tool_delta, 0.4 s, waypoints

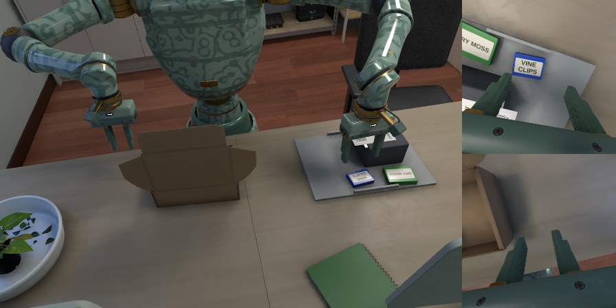R -349 623 676, 1 99 -17, -100 0 -6, 34. L 273 647 610, 0 100 -9, -98 -2 -21, 72. Base. Camera 1510, -6 71 70, 100 8 0

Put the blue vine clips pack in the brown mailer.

L503480508500500499500 B500500500
